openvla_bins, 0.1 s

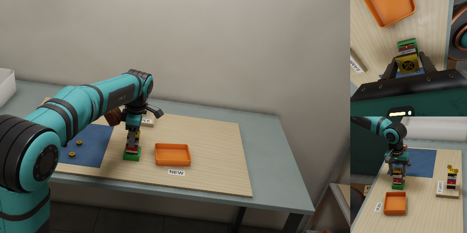R -152 80 1226, -14 84 53, -5 53 -85, 56. Camera 1652, 13 -84 -53

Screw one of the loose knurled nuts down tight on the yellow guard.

129 118 122 128 128 128 129
